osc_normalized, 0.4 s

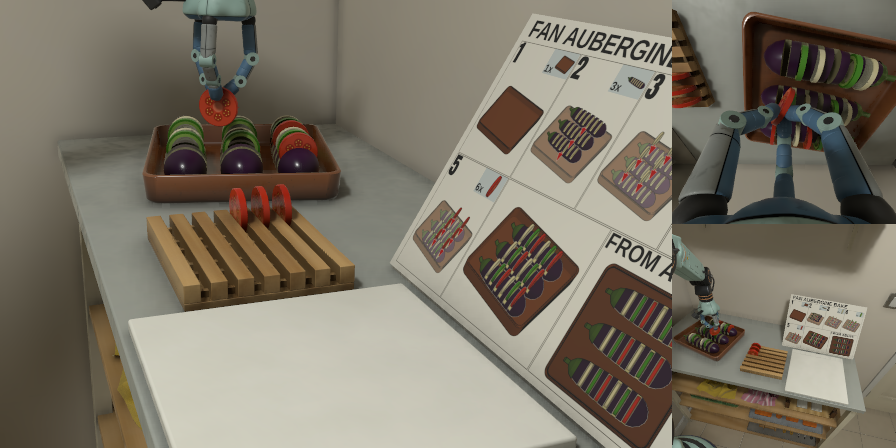R 514 155 138, -3 -5 -100, 55 83 -6, 5, tips 0 -13 147, 8 5 146, -8 5 146. Base. Camera 246 -970 346, 34 88 -33, 93 -36 2

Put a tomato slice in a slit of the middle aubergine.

[0.246, 0.350, -0.079, -0.022, -0.003, 0.486, 1.00, 0.000, 0.000, 0.000, 0.000, 0.000, 0.000, 0.000, 0.000, 0.000, 0.000, 0.000, 0.000]
